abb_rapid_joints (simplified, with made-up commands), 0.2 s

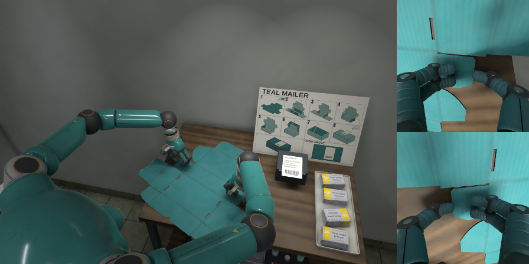R joints 89 45 -73 69 90 -75 -49, 594 -143 810, 1 14 -99, -1 99 14, 24, tips 0 -22 133, 12 19 132, -12 18 131. L joints 88 49 -73 72 91 -74 -49, 590 168 809, 1 -15 -99, -1 99 -15, 24, tips 0 23 133, 12 -18 131, -12 -18 131. Torso joints 442. Base. Camera -24 -545 1791, 55 52 -65, 66 -75 -6
T_ROB_R: MoveAbsJ [88.8,44.8,-72.7,69.1,89.7,-74.7,-48.7], v10, fine, tool0;
T_ROB_R: g_MoveTo 23.6;
T_ROB_R: Set_thumb [0.0,-22.2,132.9];
T_ROB_R: Set_index [11.5,18.7,131.5];
T_ROB_R: Set_middle [-11.5,18.3,130.9];
T_ROB_L: MoveAbsJ [87.7,48.7,-73.1,71.6,90.8,-73.6,-49.2], v10, fine, tool0;
T_ROB_L: g_MoveTo 24.1;
T_ROB_L: Set_thumb [0.0,23.0,133.0];
T_ROB_L: Set_index [11.5,-18.2,131.0];
T_ROB_L: Set_middle [-11.5,-18.1,130.5];
Set_torso [442.1];
Set_base [0.0,0.0,0.0];

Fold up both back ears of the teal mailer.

T_ROB_R: MoveAbsJ [90.9,44.8,-72.8,69.9,91.1,-76.1,-47.3], v150, fine, tool0;
T_ROB_R: g_MoveTo 20.7;
T_ROB_R: Set_thumb [0.0,-19.2,131.9];
T_ROB_R: Set_index [11.5,17.8,130.6];
T_ROB_R: Set_middle [-11.5,18.0,130.6];
T_ROB_L: MoveAbsJ [89.5,48.7,-72.5,72.7,91.7,-75.2,-47.7], v150, fine, tool0;
T_ROB_L: g_MoveTo 11.0;
T_ROB_L: Set_thumb [0.0,20.0,132.0];
T_ROB_L: Set_index [11.5,-18.0,131.1];
T_ROB_L: Set_middle [-11.5,-18.0,131.1];
Set_torso [443.0];
Set_base [0.0,-0.2,0.0];
